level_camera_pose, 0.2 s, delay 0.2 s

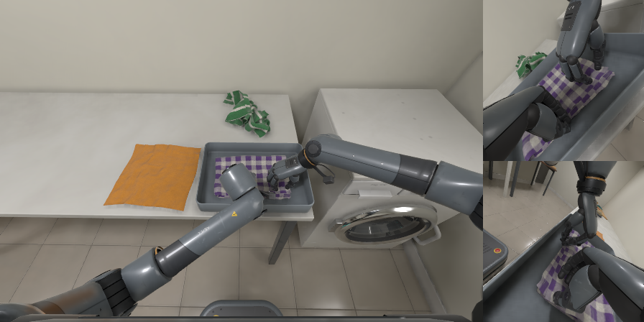R 143 638 392, 1 100 1, -100 1 2, 24, tips 17 27 124, 25 67 125, 6 67 124, -14 67 121. L 17 634 351, -4 99 -13, -18 -14 -97, 0, tips 16 -41 123, 24 -53 125, 6 -51 124, -13 -52 121. Base. Head 0 52. Camera 1464, 0 78 62, 100 0 0
R536660348501600501400501502024t500500500i500500500m500500500r500500500 L504658338496599487482486403000t500500500i500500500m500500500r500500500 B500500500 E500500

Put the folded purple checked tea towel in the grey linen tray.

R536660348500600501400500502019t500504499i500497499m500498500r500494500 L504659338t501497499i500503499m500502499 E499500
